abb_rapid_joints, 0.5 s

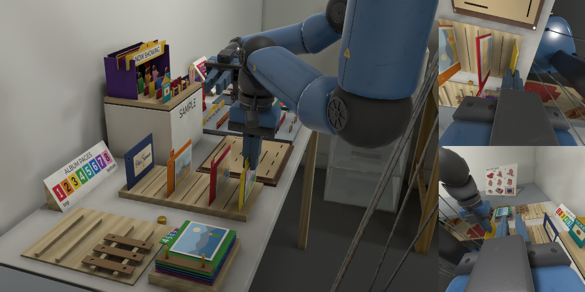R joints 5 27 46 75 -107 -113, 506 -46 222, -28 95 -15, 96 28 2, 18. L joints -36 -4 100 -2 -94 -39, 359 27 102, 4 1 -100, -96 -26 -4, 4. Torso joints 830. Base. Camera -43 731 509, 51 -75 -42, -82 -57 0
T_ROB_R: MoveAbsJ [5.0,26.7,45.8,75.0,-107.4,-112.6], vmax, fine, tool0;
T_ROB_R: g_MoveTo 17.7;
T_ROB_L: MoveAbsJ [-35.6,-4.4,100.5,-1.9,-94.3,-39.4], vmax, fine, tool0;
T_ROB_L: g_MoveTo 4.2;
Set_torso [829.6];
Set_base [0.0,0.0,0.0];

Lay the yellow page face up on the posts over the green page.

T_ROB_R: MoveAbsJ [4.9,27.0,45.2,74.9,-107.2,-112.8], vmax, fine, tool0;
T_ROB_L: MoveAbsJ [-26.7,-9.9,121.3,9.8,-98.8,-46.1], vmax, fine, tool0;
T_ROB_L: g_MoveTo 0.0;
Set_base [-0.2,-0.4,-0.1];
